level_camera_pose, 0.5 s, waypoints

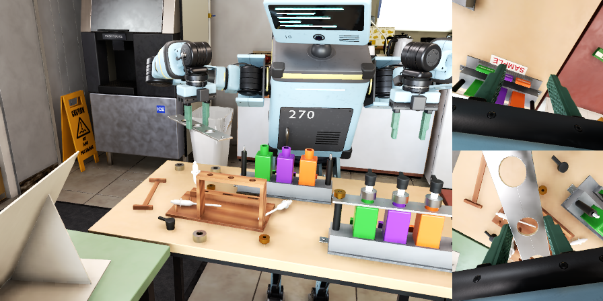R -88 337 1173, -1 100 0, 82 1 58, 47. L 493 326 1027, 0 100 0, 99 0 -12, 62. Base. Camera 576, 0 34 94, 100 0 0
R478584543499600500582501558047 L623581507500600500599500488062 B500500500

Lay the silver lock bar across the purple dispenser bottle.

R525589544500600500550500587037
